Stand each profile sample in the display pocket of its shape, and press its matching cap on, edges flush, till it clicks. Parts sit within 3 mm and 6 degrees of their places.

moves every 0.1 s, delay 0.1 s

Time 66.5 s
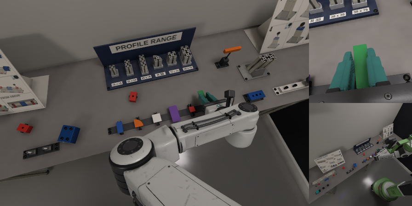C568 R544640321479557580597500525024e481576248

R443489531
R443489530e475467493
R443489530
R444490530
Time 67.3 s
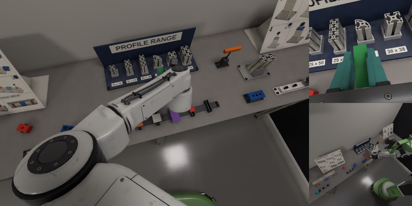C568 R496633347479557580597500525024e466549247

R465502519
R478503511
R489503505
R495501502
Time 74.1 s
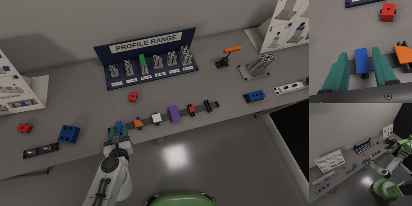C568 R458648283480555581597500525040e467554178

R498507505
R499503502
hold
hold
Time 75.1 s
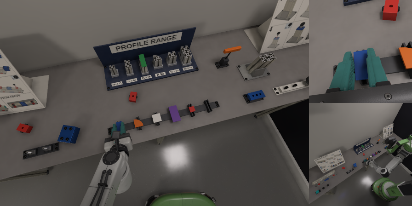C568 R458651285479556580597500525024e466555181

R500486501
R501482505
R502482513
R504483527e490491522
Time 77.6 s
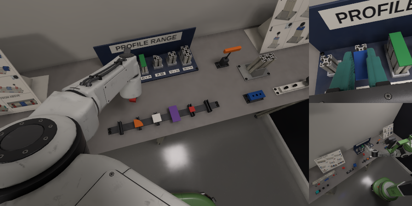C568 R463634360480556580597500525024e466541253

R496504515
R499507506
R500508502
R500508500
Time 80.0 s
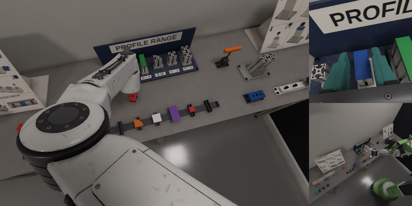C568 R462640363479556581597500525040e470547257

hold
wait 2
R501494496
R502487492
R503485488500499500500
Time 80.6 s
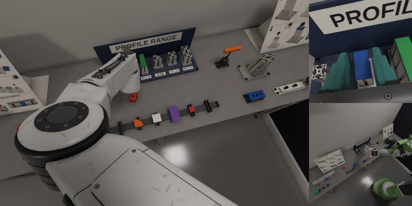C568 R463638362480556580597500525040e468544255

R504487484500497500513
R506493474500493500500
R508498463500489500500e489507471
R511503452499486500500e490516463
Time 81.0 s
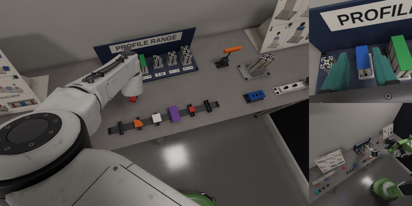C568 R465634350472556578594500534047e464543246

R513506445499484500500e492521459
R514508441500482500500e496525461
R514509440500481500500e500527464
R514509440500481500500
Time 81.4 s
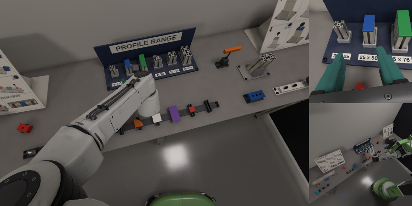C568 R471637326454557568583500556053e461552230

R514510440500482500500
R514510440500483500500
R514510441500485500500
R514510446500488500500
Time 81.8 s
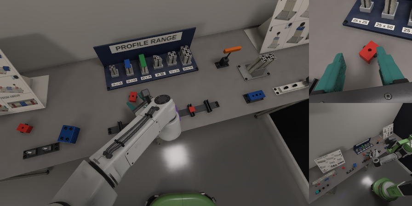C568 R476640304441557557569500572053e464562216

R513510453500492500500e507514474
R510508465e505509480
R506506478e503504487
R503503489
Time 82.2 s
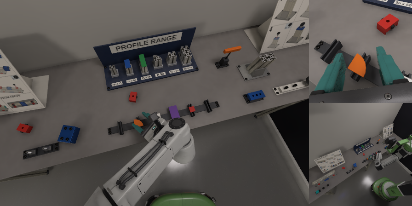C568 R481643287436557551562499579053e466566207

R501502495
hold
hold
hold
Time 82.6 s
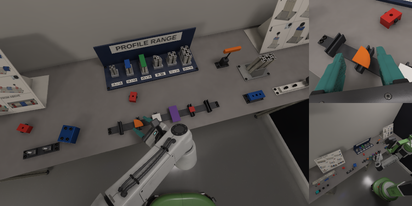C568 R481644285436557551562499579053e466566207

R494506503
R489513505
R488515506
R491512506499500500472
R495507504
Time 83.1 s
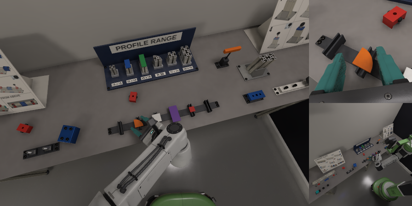C568 R477650287435557551562500579053e466567208

R499503502500500500500
R500501500
hold
hold
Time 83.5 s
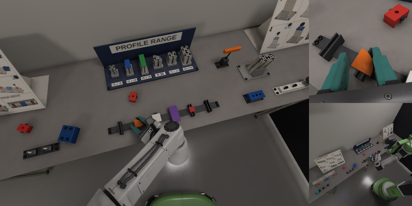C568 R477651288435557551562500579037e467567209

hold
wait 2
R500492500
R501484501
R503481507
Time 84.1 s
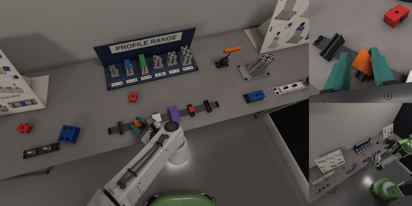C568 R477649288435557551562500579036e466565209

R507483516
R512484532e504507522
R517485545e509513533
R521486554e513515543
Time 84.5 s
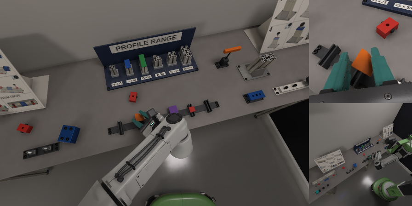C568 R481641300435557551562500579036e467567217

R522486558e516514548
R523487559
R523487559
R524488559
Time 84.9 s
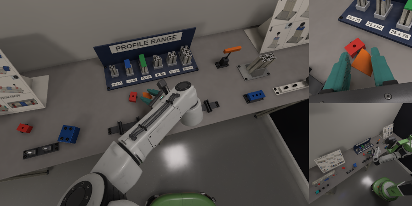C568 R489636322435557550561500579036e474572238

R523491559
R522495556
R520499550
R515501537
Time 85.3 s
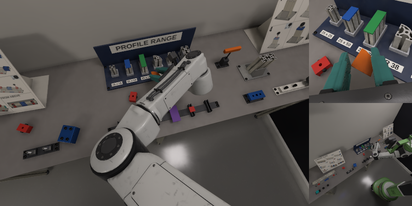C568 R499633346435557550561500579036e486573258

R509503524
R504502512
R501501505
hold
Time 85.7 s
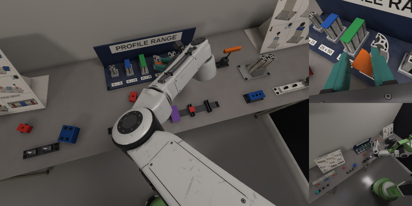C568 R502634355435557551562500579036e490573263

hold
hold
R498499510
R495500520
R493500527
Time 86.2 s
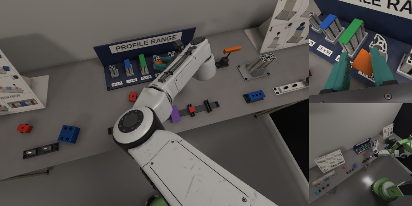C568 R502634358435557551562500579036e492573266

R492500529
R494501524
R496504516
R498506508
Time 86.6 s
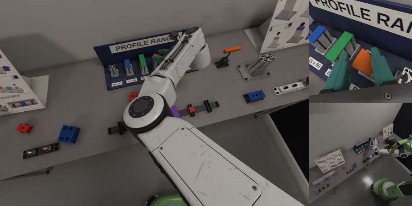C568 R499635368435557550561500579036e497571272

R499508502
R501508500
R501506500
R500503500
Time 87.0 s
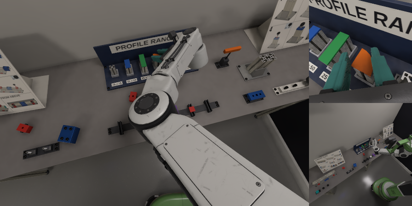C568 R498638370435557551562500579036e498572272

hold
hold
hold
R500503500
R500506500
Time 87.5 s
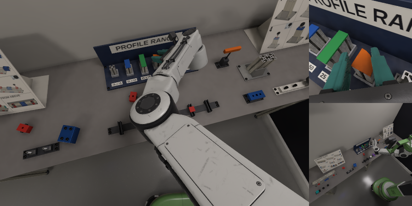C568 R498639370435557551562500579036e499572272

R500507500
R500508499
R500508499
R500508500
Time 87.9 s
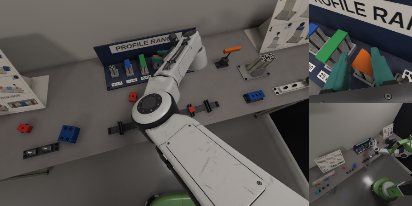C568 R498640370435556551562500579036e499573273

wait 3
R500505500499500499517
R500501500
hold
R499500500
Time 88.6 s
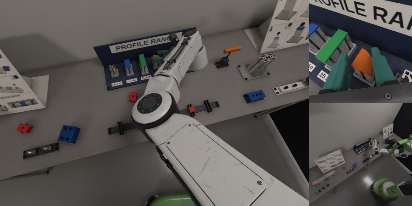C568 R498640370435557550561500579047e499572272

hold
hold
hold
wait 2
R503493497
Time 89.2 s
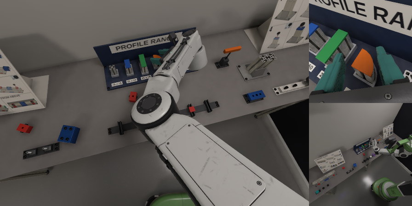C568 R498640370435557550561500579053e499572272

R506487494
R507485491500501500500
R506487486500503500500
R503492474500507500500
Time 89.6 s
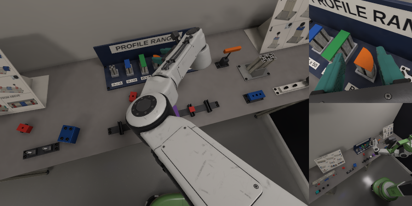C568 R501634365437557553564500577053e495571269

R501498462500511500500
R500504451500514501500
R500507444500516500500
R499509440500517500500
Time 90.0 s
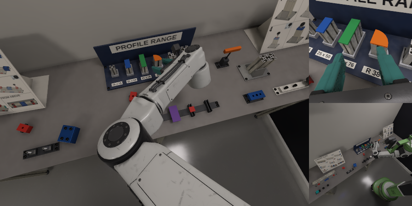C568 R501635347447557563577500564053e480572251

R499509439500518500500
R500509440500518500500
R499509440499517500500
R499509439499516500500
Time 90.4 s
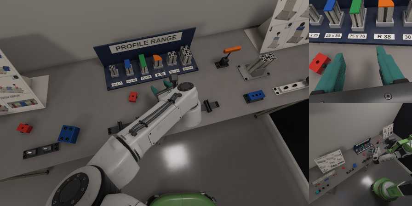C568 R501639318467557575592500540053e467565228

R499510439500515500500
R499510443500511500500e489484451
R498510450500508500500e495489456
R499508464e499495468
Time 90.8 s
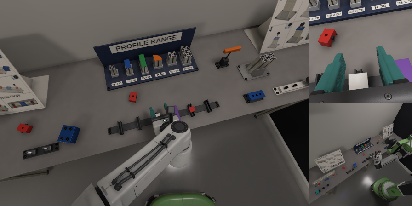C568 R501643298478557579596500527053e462558208

R499505477e500498480
R499503488e500499490
R499501494e500499495
Re500499498
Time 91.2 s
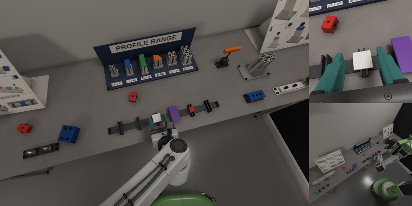C568 R500644291479557580597500526053e462557202

hold
hold
hold
R499507506
R498514511
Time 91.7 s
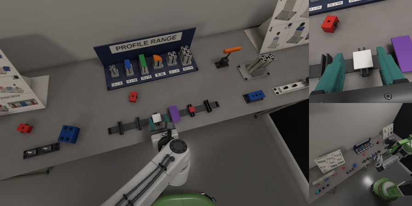C568 R500645292479557580597500526053e462558203

R497516512499500499500
R497512509499500499472
R498507506
R499503502
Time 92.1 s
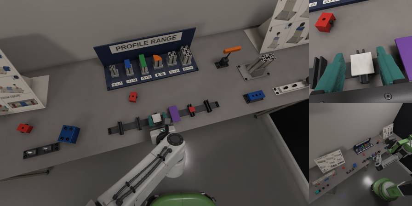C568 R499651296479558579597500525053e463561207

R500501500
hold
hold
hold
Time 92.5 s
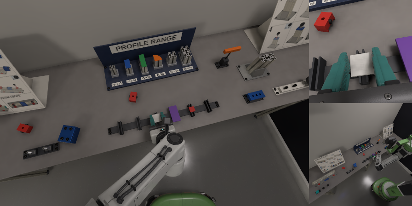C568 R499651296479558579597500525037e463561207

hold
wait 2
R500492500
R500484501
R502481507
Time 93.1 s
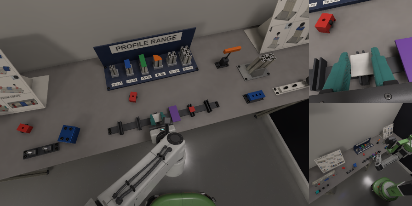C568 R499647296479558579597500526037e462559207

R506482516e497495512
R512484531
R516485544
R520486554
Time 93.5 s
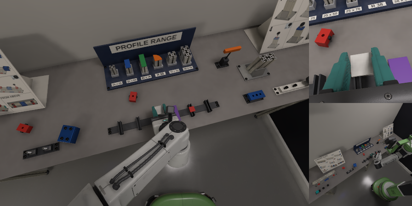C568 R503641308479558579597500525037e462558218

R521486558
R521487559e514503553
R521487559e517502551
R521488559e520501550
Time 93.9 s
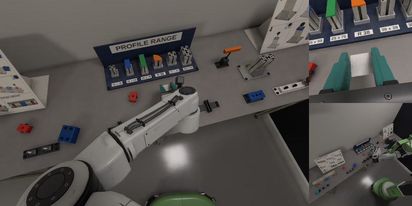C568 R513635336479558579597500526037e467559241

R522490559e523500550
R521495555e525500546
R519499549e525501540
R513501537e520502528
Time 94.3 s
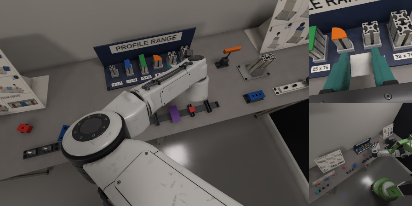C568 R521633358479558579597500526037e478559260

R508502523
R503502511
R501501504
R500500501
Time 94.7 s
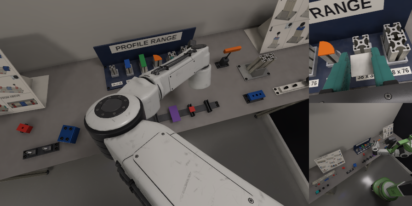C568 R523634363479558579597500525037e482560265

R500500500
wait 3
R497500509
R495500520
R494499528
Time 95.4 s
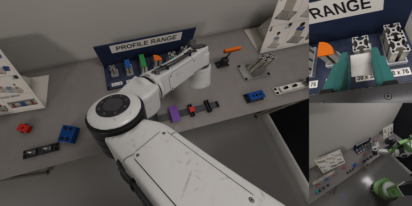C568 R522634365479558579597500526037e483559268

R494499529500501500500
R494502524
R496504516
R498506507
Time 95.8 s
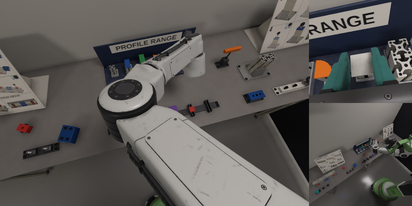C568 R519635376480558579597500525037e488558273

R500508501
R500508499
R500506500
R500503500
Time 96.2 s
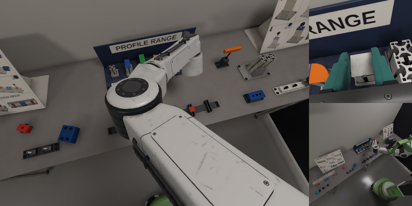C568 R519638377480558579597500525037e489560273

hold
hold
hold
R500503500
R500506500
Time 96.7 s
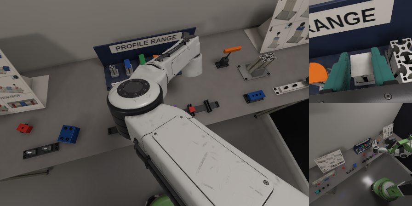C568 R519639377480558579597500525037e489560273

R500507500
R500508499
R500508499
R500508500
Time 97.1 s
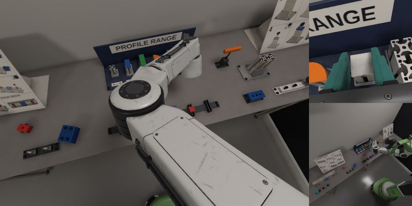C568 R519640378480557580597500525037e490561273

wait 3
R500505499499500500516
R500501499
hold
hold
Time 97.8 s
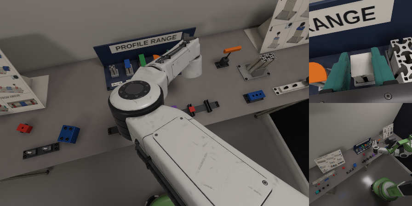C568 R519640377480557580597500525042e490561273

R500499500499500500500
hold
hold
hold
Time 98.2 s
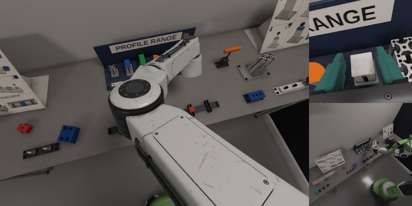C568 R519640377480558579597500525053e490560273

hold
R501494496
R502487492
R502484488
R502487483
R502493471
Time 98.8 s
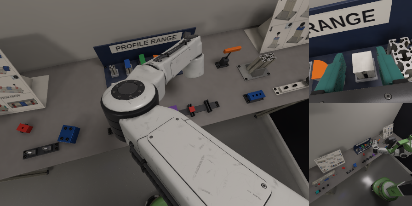C568 R520635373480558579597500525053e485558270

R502499458
R501504447
R501506442
R501508439
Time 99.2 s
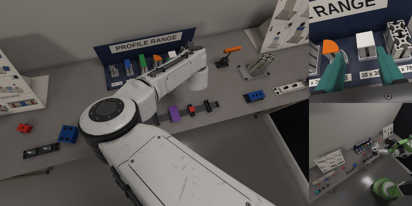C568 R520635355480558579597500525053e476560257

R501508439
R501509439
R501509439e488511457
R501509439
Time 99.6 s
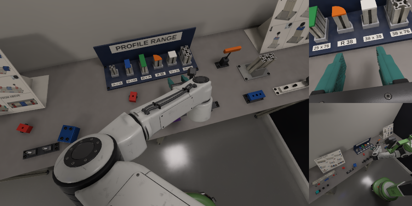C568 R521639326480558579597500525053e470564240

R501509440
R501510444
R501509450
R500507464e499504474
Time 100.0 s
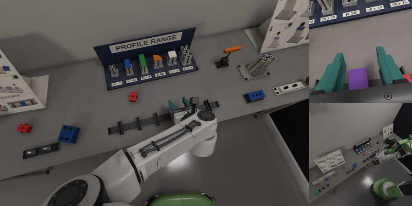C568 R522642305480558579597500525053e467566225

R500505477e500503482
R501503488
R501501495
R500501499
